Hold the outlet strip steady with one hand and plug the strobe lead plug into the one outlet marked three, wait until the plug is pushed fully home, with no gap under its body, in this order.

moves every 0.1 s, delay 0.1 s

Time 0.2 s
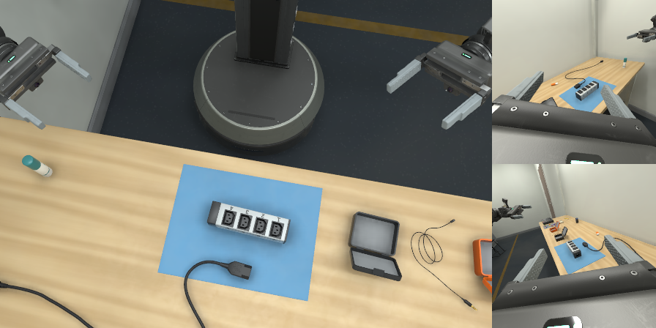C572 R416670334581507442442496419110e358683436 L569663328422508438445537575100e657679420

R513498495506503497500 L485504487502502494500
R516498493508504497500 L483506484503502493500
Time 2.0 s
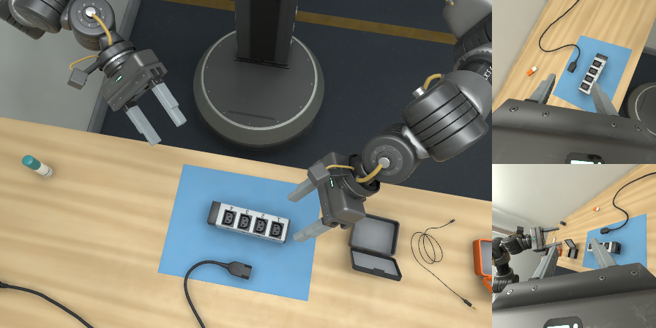C572 R468664315554536424431570484062e387677389 L515682279446580475497528596063e590639343

R520497494508508495500 L480506481503503491500e440467496
R516498496506506496500e511483486 L485506485503502493500e441479501
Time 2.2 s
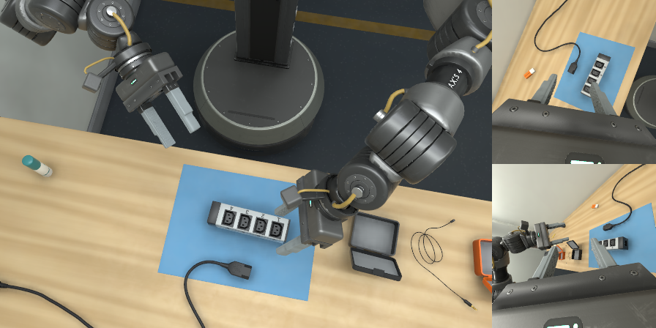C572 R472664313551538423433574493062e392674384 L511684275451584478501525597063e577632342

R516497496505506496500e508479488 L484507486503502494500e426484506
R512498496504506497500e508482490 L485507487503501495500e423494510
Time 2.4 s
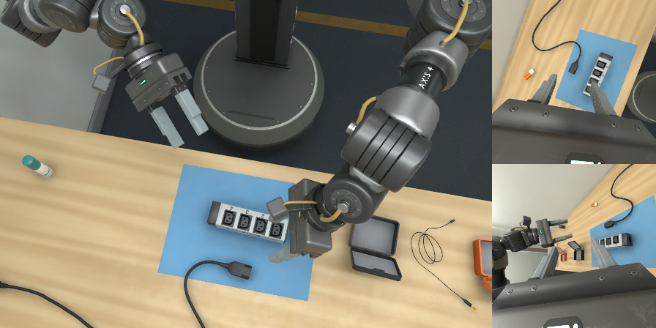C572 R476663312548540422435576498062e393670381 L508685273454587482503522597063e563628343

R510499496504505497500e508486491 L486502487501501496500e436502511
R508498497503504497500e506489493 L490499490500502496500
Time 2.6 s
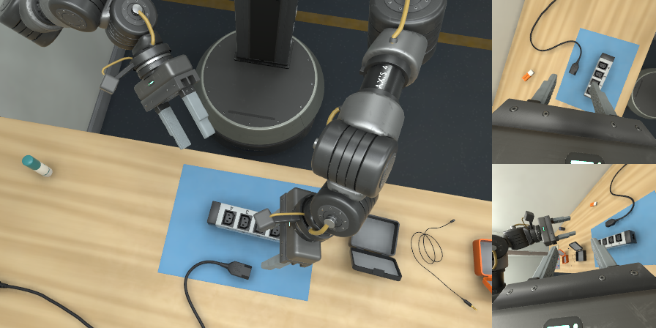C572 R478663311546541421436577503062e395667379 L505686270457588483505521598063e548628345

R507498499 L495499495500502497500
hold
